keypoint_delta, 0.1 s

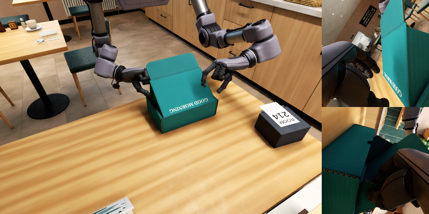R -54 457 605, 52 36 -77, 85 -17 50, 0, tips 15 40 123, 21 52 123, 5 54 124, -12 43 56, -28 41 50. L 171 418 588, -46 81 -37, 88 47 -5, 49, tips 15 -15 124, 23 -79 125, 5 -79 126, -11 -40 66, -27 -38 59. Base. Camera 567, -3 66 75, 100 4 0

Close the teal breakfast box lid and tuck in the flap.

R500500500500501500500501500t509523490i499487494m500491495r500500500l500499500 L470507476498503504491498511t500502500i500498500m500498500r500500500l500500499 B500500500
